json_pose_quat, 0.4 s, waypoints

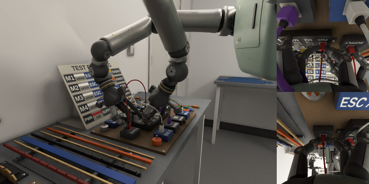R 502 -8 56, -51 14 -85, -21 -98 -4, 9, tips 0 -13 144, 23 92 137, 0 14 144, -23 78 145. L 438 -85 57, 48 -20 -85, 40 91 1, 9, tips 0 13 144, 23 -85 142, 0 -13 144, -23 -91 137. Base. Camera 311 599 317, 23 -95 -21, -97 -23 0
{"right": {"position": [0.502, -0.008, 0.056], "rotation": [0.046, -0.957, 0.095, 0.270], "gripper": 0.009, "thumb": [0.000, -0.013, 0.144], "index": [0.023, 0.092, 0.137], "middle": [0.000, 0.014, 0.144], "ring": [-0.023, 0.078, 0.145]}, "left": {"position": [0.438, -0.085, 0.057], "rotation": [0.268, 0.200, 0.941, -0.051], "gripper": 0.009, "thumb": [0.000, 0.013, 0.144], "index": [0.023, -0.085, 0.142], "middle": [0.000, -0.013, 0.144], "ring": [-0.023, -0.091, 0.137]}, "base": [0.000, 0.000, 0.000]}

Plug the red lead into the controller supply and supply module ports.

{"right": {"position": [0.500, -0.006, 0.054], "rotation": [0.052, -0.956, 0.094, 0.272], "gripper": 0.025, "thumb": [0.000, -0.023, 0.145], "index": [0.023, 0.100, 0.132], "middle": [0.000, 0.021, 0.147], "ring": [-0.023, 0.103, 0.129]}, "left": {"position": [0.440, -0.085, 0.057], "rotation": [0.268, 0.201, 0.941, -0.042], "gripper": 0.022, "thumb": [0.000, 0.022, 0.145], "index": [0.023, -0.103, 0.129], "middle": [0.000, -0.020, 0.147], "ring": [-0.023, -0.103, 0.129]}}
